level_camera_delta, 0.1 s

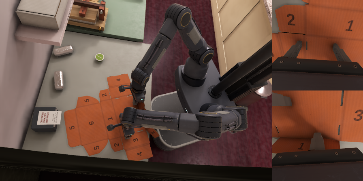R 149 1000 379, 3 97 -23, -29 23 93, 0. L 96 1012 232, -1 100 0, -29 0 96, 90. Base. Camera 1027, 14 90 41, 99 -15 0

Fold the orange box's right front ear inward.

R477473486496501506501 L501522500500500500501 B500500500
